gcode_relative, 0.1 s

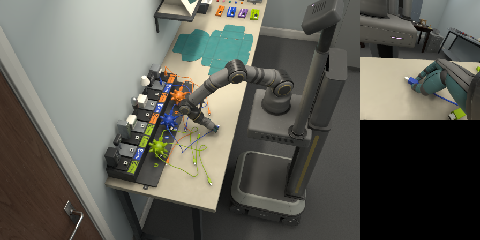R 344 165 12, -28 -40 -87, -82 58 0, 2, tips 14 28 104, 14 48 105, 5 36 61. Base. Camera 105 1312 1491, 23 -60 -77, -96 -27 -7

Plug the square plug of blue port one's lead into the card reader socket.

G91 G1 X-0.3 Y0.3 Z1.4 A0.0 B0.0 C0.0 S0.0
M100 (thumb) 0.3 1.1 -0.8
M100 (index) 0.4 -1.0 -0.5
M100 (middle) 0.0 0.0 -1.3
